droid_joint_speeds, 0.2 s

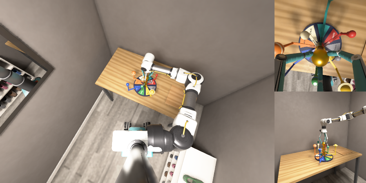R joints 78 30 -96 95 79 -80 -159, 593 -89 978, 0 0 -100, -70 -71 0, 45, tips 0 -29 199, 25 14 199, -25 14 199. Torso joints 527. Base. Camera 33 -6 2025, 36 1 -93, 1 -100 0

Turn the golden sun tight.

[-0.01, 0.01, 0.01, 0.02, 0.00, 0.00, 0.13, 0.83, 0.000, 0.036, -0.013, -0.042, -0.022, -0.020, 0.042, -0.022, -0.020, 0.000, 0.000, 0.000, 0.00]
